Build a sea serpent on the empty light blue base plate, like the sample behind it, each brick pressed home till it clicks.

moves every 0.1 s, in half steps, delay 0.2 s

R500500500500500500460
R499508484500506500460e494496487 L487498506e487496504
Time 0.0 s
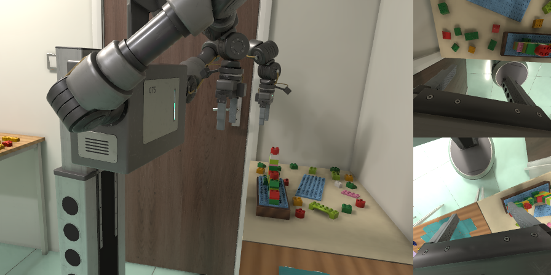C514 R513550473500600500535500594110e500469412 L562567581500600500465500406110e512484615

R497522458500516500460e490494463 L466494516e463490512
R494536426500530500460e493508434 L439488526e434476515
R491546404500540500471e500524413 L421484535e408458509
R490554390500548500500 L407482539e392458509
R492556388500552500500 L403482542e387476514
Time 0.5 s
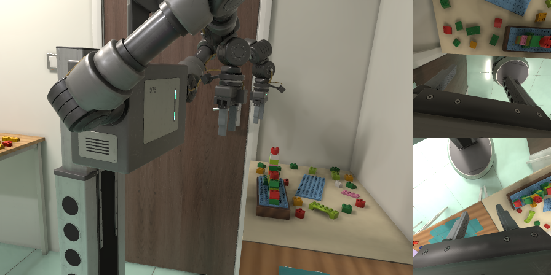C514 R512557461500600500550500586047e499471401 L553566586500600500465500406110e501480617

R494556389500554500500 L404482544
R494556389500554500500 L404484548
R494554389498552500500 L404484548
R492554390498550500500 L406484544
R492550400498544500500 L415484538
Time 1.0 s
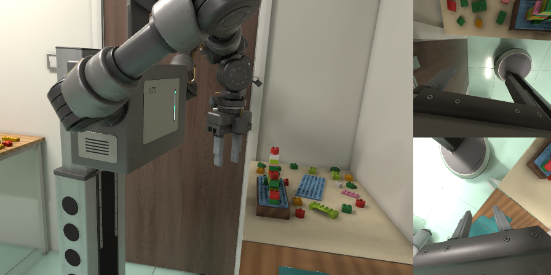C514 R511572431500600500585500553047e497482376 L527561597501600499465500406110e473478620

R494542416500534500500e469534432 L430486532
R497528444500522500500 L455492522
L480496511
R501504496
R502500502
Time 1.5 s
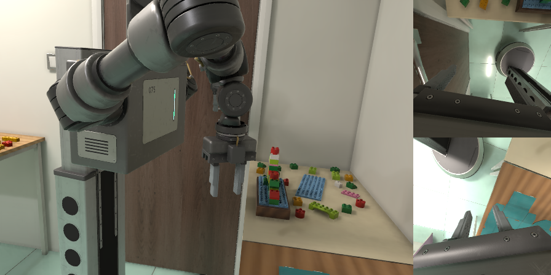C514 R510579416500600501594500533047e491490362 L515559602501600500465500406110e455478618

hold
R498498500 L500498500
R498492500e500492502 L500490500e502490498
R500478500e500478502 L500478500e500478498
R500462500e500462500 L500464500e500462500
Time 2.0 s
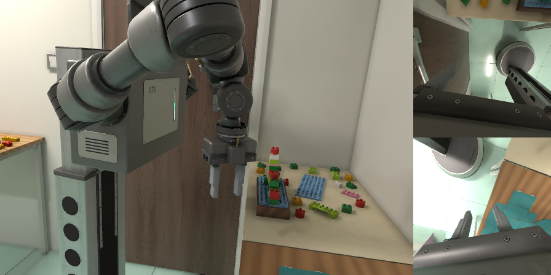C514 R510579417500600500594500534047e491489362 L515559603500600500465500406110e455477618

R500450500e498452500 L500452500e500452500
R500440500e496444501 L498440500e497444494
R500442500e496446501 L500440500e497446494
R500448500e498450500 L500446498e500450498
R500456498e500454500 L500456500e502454502
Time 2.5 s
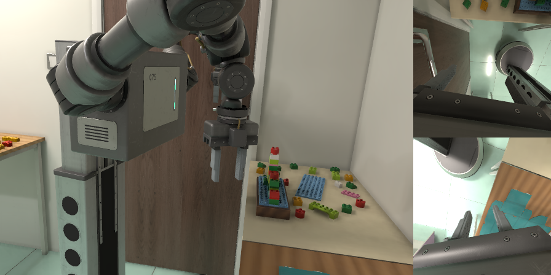C514 R510565417500600500594500534047e490478362 L515545603500600500465500406110e455466617

R500456500e502454500 L500456500e502454502
R500452500e500452500 L500454500e500452502
R498452500e500452500 L500452500e500452500
R500454500e500454500 L498454500e500454500
R500454500e500454500 L500452500e500454500
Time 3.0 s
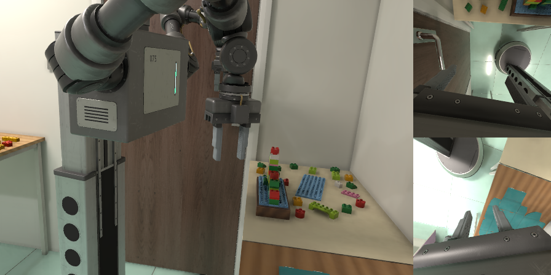C514 R510555417500600500594500534047e490466362 L515535603500600500465500406110e455454617

R500456500e502456500 L500456498e500456502
R500464500e504460499 L500464500e503460506
R500476500e506472501 L500478500e505470505
L500490500e503486504
hold
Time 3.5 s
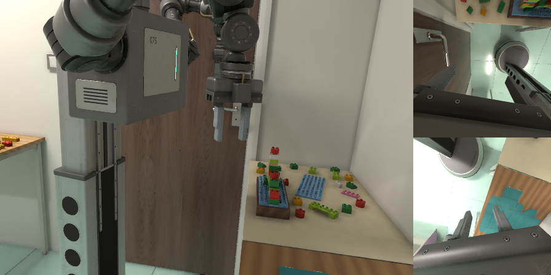C514 R510546417500600500594500534047e491456362 L515526603500600500465500406110e455444618

hold
hold
hold
hold
B500500504
B500500512
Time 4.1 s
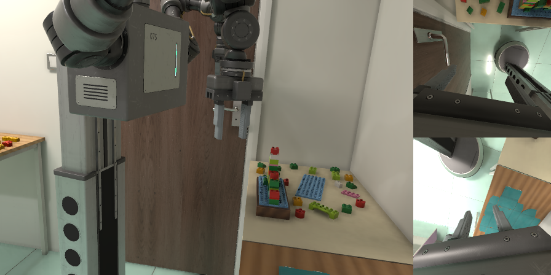C514 R510545417500600500594500534047e491456362 L515525603500600500465500406110e455444618

B500500522
L498500502 B500500531
B500500540
B500500548
R500500502 L498500500 B500500555
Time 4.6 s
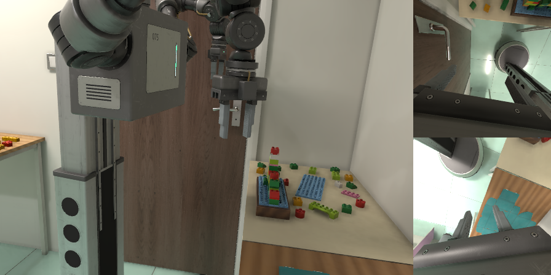C514 R516545423500600500591500542047e501456367 L505525609500600500473500404110e444444619

L498500500 B500500562
B500500569
B500500574
B500500577
L498498500 B500500582
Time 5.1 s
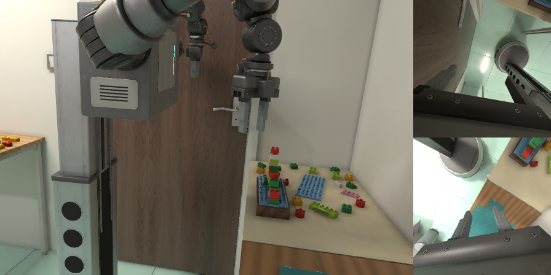C514 R527546441500600500581500559047e527456386 L478525621500600500493500400110e413444618

B500500583
R500498500 B500500584
B500500584
B500500585
R500500500 B500500584
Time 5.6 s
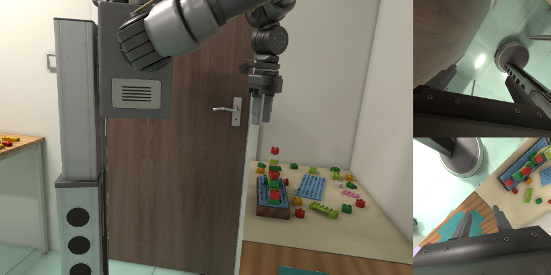C514 R537545474500600500557500582047e553456418 L432525628500600500526500403110e375444605

B500500581
B500500576
B500500570
B500500566
B500500558
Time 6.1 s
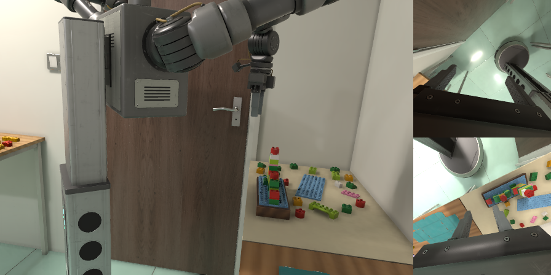C514 R537545501500600500534500594047e568456455 L396525623500600500550500414110e344444583

R500500498 L502500500 B500500550
B500500543
B500500535
R502500498 B500500526
L502500500 B500500517
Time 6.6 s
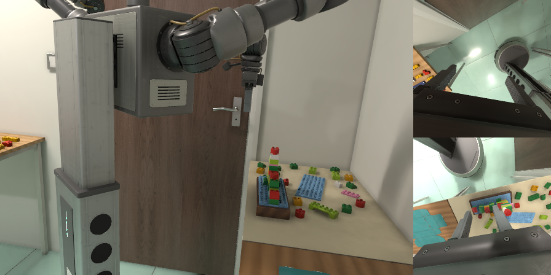C514 R532545520500600500515500599047e572456479 L371525613500600500566500425110e329444566

L504500499
R502500498 B506500504
B517500508
B531500515
B542501521
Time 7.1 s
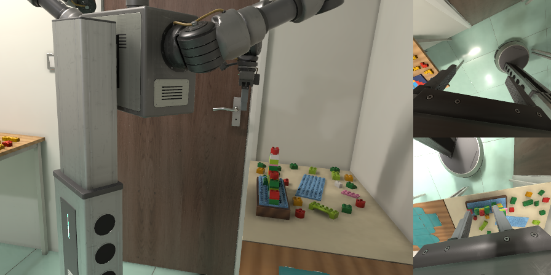C514 R532545526500600500510500599047e574456486 L366525610501600501570500428110e328444564

L506502509 B553501526
R503502508 B560502529
B564502530
B565502532
B564502530
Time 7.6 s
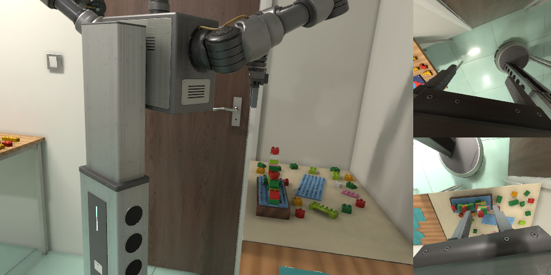C514 R548545556500600500501500600047e592456519 L375526624500600500576500435110e340444573

B558502528
B550501524
B541501519
B528501514
R497498492 L497498494 B515500508
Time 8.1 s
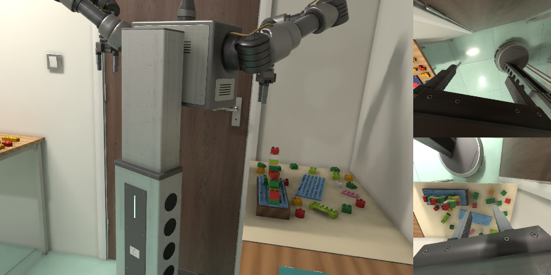C514 R560546586500600499492501600047e608456555 L381526638500600500582500442110e352444584

hold
hold
hold
hold
hold
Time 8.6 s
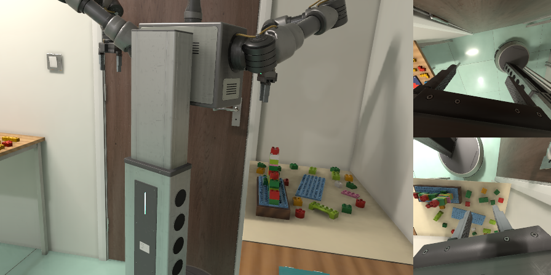C514 R562545591500600500490500599047e610456560 L382525640500600500583500444110e353444586

hold
hold
hold
R506524497500514500500
R512552500500530500500
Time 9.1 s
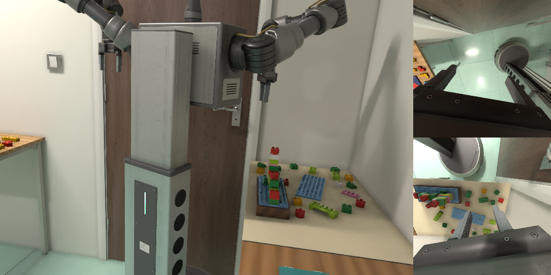C514 R562545591500600500490500599047e610456560 L382526641500600500583500444110e353444586

R520580501500548500500
R522588500500556500500
R522590498500562500500
R522588498500562500500e516568512
R520586499502562500500
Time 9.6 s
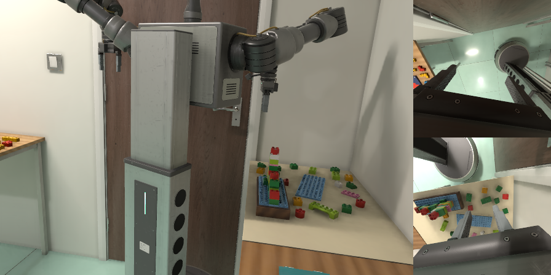C514 R565561591500600499522501598047e614470564 L382526641500600500583500444110e353444586

R520584499502562500500
R520582499500562500500
R520582501500562500500
R520582499500562498500
R520582499502560498500
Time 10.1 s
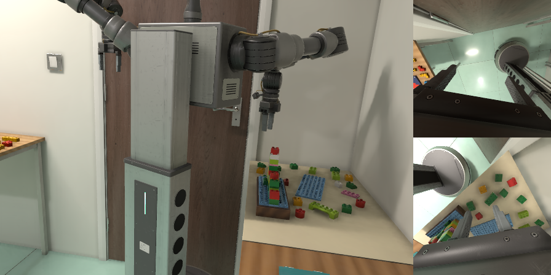C514 R570581591499600500568501573047e618487565 L382525640500600500583500444110e353444586

R520584499502560500500
R522586500502560500500e508568487
R528588499500562500500e506564485
R534588498500560500500
R538576498502548500500
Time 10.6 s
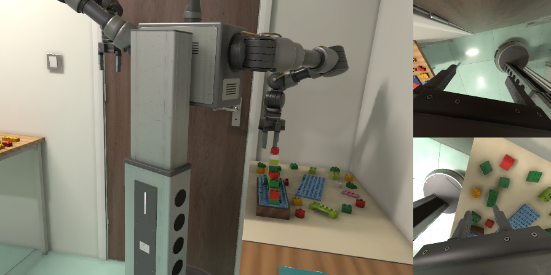C514 R575602591500600500595500530047e620504562 L382525640500600500583500444110e353444586

R540556498502532500500
R528530499
hold
hold
hold
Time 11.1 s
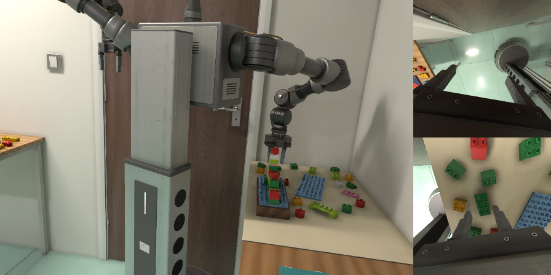C514 R583616591500600500600500500047e622513557 L382525640500600500583500444110e353444586

hold
R500514500
R500530500
R500544500
R498544500
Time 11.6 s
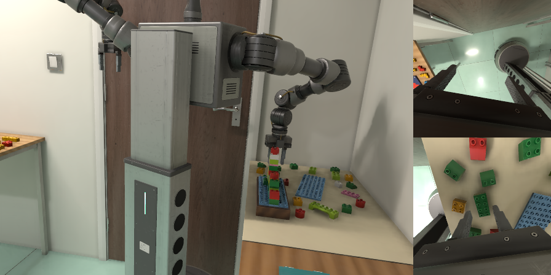C514 R583618591500600500600500500047e621515558 L382525640500600500583500444110e353444586

R500538500
R500528500
R500516500
hold
hold
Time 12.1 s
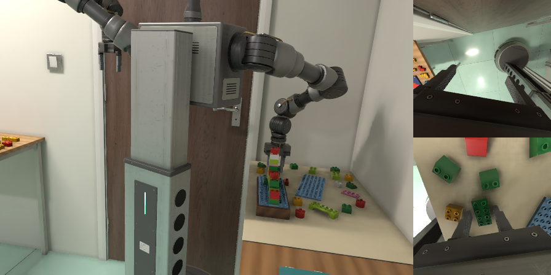C514 R583627591500600500600500501047e619521558 L382525640500600500583500444110e353444586

R500500500500500500460
R500500500500500500460
R500500500500500500460
R500498500500500500460
hold
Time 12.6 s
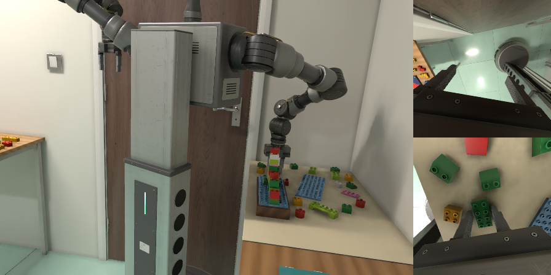C514 R583627591500600500600500501031e619521558 L382525640500600500583500444110e353444586

hold
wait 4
R502472498500498500500
R505446495498492498500
R524436486496474499500
R544448473491454497500e520442485
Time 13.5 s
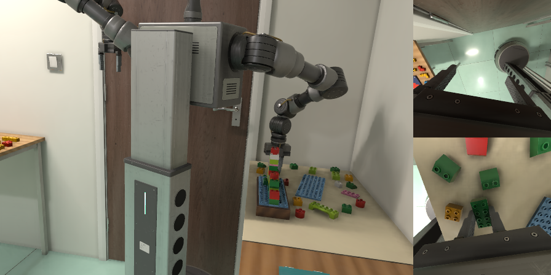C514 R584622591500600500600500503031e621517557 L382525640500600500583500444110e353444586

R559466464490444500500
R564480459488440500500
R566490459486440500500
R564496459486438500500e515492467
R563500461486440502500e513500468
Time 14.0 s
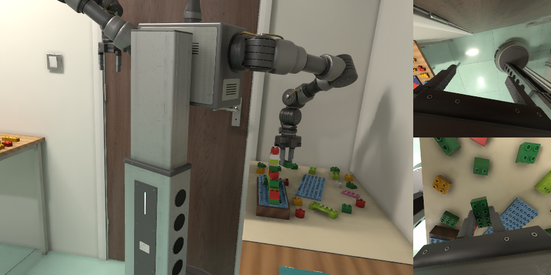C514 R597614583503600492589501545031e625507552 L382525640500600500583500444110e353444586

R564504459487440504500e514508461
R566510459487440504500e512508464
R566516459487442506500e511510466
R563518463490452504500
R552520469492468503500
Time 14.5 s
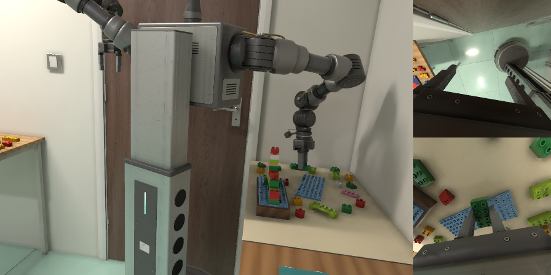C514 R612616573506598483556511582031e628508543 L382525640500600500583500444110e353444586

R531514481496482501500e505510479
Re502510488
hold
hold
hold
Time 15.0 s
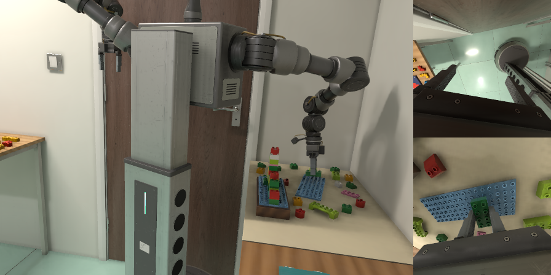C514 R620618569507598481543514589031e629510539 L382525640500600500583500444110e353444586

R498508500500502502500
R498518500503502504500
R500524500
R500522500
R500516502
R500510500
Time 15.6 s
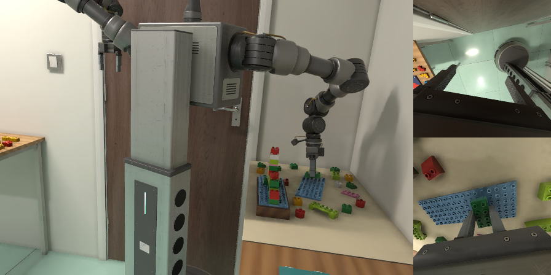C514 R619622569505598482544514589031e629513539 L382525640500600500583500444110e353444586

hold
R501502494500500502500
R501500492
R503500491502500502500
R503502493511500504500
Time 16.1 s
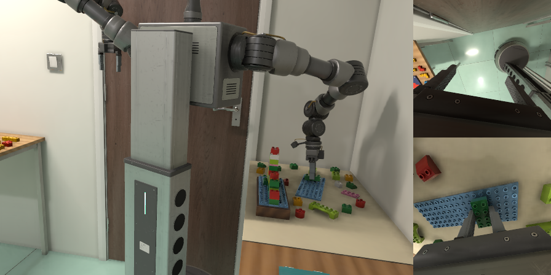C514 R620624569505598482543514589031e629513539 L382526640500600500583500444110e353444586

R503504495519500507500
R501506494526500508500
R501508494526500508500
R501514496519500505500
R500520500509500505500
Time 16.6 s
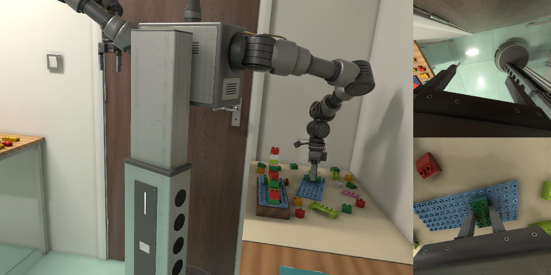C514 R620624567501600495543505590031e632513526 L382526640500600500583500444110e353444586

R500524500502500502500
R500530500
R500528500
hold
hold
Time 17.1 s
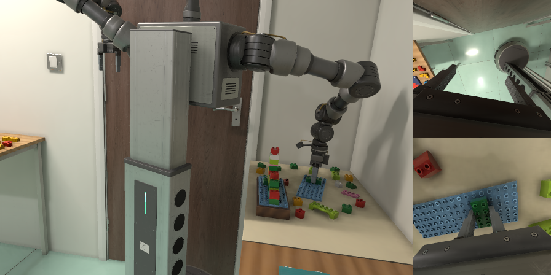C514 R620626567499600501543500590031e632514523 L381526640500600500583500444110e353444586

hold
hold
R500514500
R500504500500500502511
R500502500
hold
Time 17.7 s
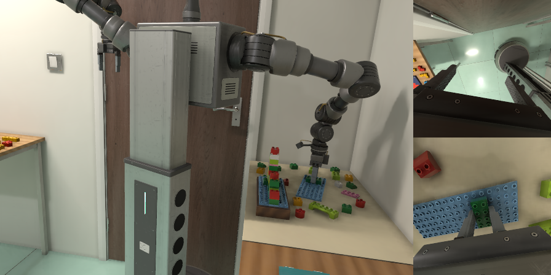C514 R620626567499600501543500590031e632514523 L382526640500600500583500444110e353444586

hold
R498494500
R500472502500502500500
R505450503500508500506
R512444512500526498500
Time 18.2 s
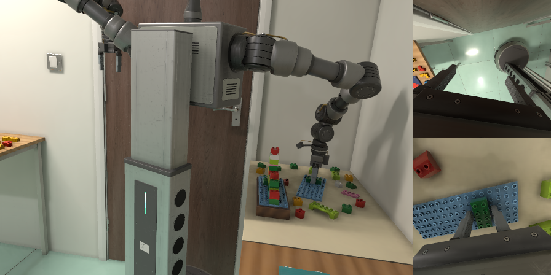C514 R620625567498600501543500590042e632513522 L382525640500600500583500444110e353444586

R522452521501546496500e503472506
R529466530501558494500
R534478533501560492500
R534486535503560493500
R534490535503560493500
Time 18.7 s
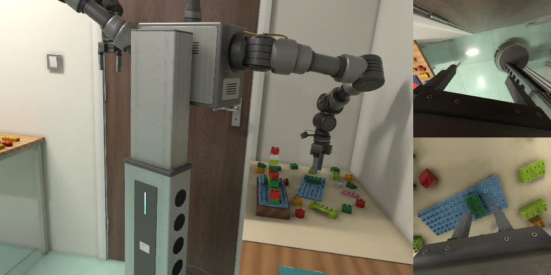C514 R625614572503600502572497569048e633508523 L382525640500600500583500444110e353444586

R536492535505560493500
R534494533505560493500
R534496533505558493500
R532496533507560493500
R531496531507560493500
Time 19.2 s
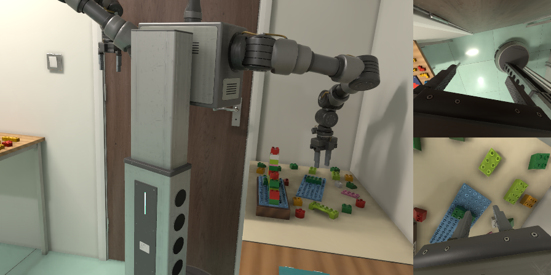C514 R633612580508600502595491530048e632509528 L382525640500600500583500444110e353444586

R531496531509560492500
R534496533509558492500
R534496533509558494500
R533496531511558494500
R531498531511560494500
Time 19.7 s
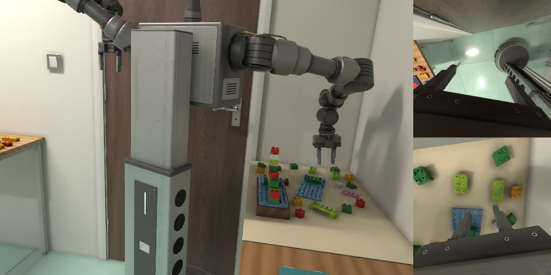C514 R641611588515599503597486480048e631511534 L382525640500600500583500444110e353444586

R534498533513560494500e492506528
R534500533513560494500
R534500533513558494500
R534502535513558494500
R534504537515558493500
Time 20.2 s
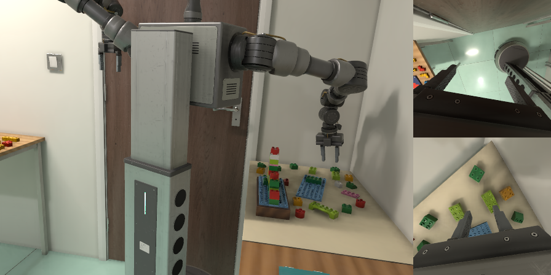C514 R649611596521598504574487434048e628514541 L382525640500600500583500444110e353444586

R536508537517558493500
R536512537517558493500
R536516537517556495500
R534516535513544496500
R531518529510530496500
